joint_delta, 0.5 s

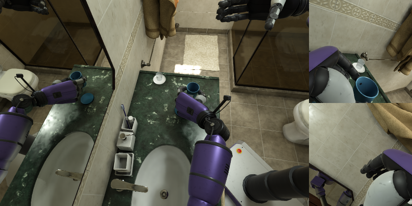R joints 24 26 -24 121 70 -40 68, 669 -4 539, -12 99 0, 99 12 -3, 168, tips 26 -18 216, 37 182 218, 7 183 219, -22 184 213, -49 181 180. L joints 14 42 -53 117 -20 -49 134, 702 165 127, 49 -68 -54, -81 -58 0, 35, tips 26 -39 217, 26 -125 219, 11 -75 115, -17 -71 103, -37 -72 93. Torso joints 701. Camera 347 611 950, 44 -23 -87, -57 -82 -7

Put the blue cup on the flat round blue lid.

R500500500500500499501500t500500500 L436593549508480586561486t501484497i501515497m500497494r499496495l500499496
